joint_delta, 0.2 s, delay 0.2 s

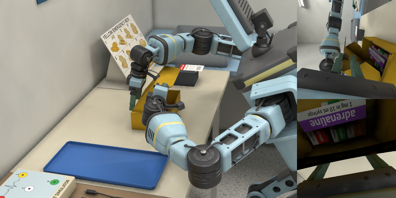R joints 135 1 -98 59 -83 83 53, 633 17 920, 17 2 -99, -8 100 1, 100. L joints 102 62 -69 115 -17 35 -2, 484 105 1030, 8 -100 0, 22 1 -97, 22. Torso joints 319. Base. Camera 84 1540 1690, 28 -86 -42, -96 -29 -4

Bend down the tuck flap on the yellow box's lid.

R500500499501499501497500 L500547505494535546553499 B500500500
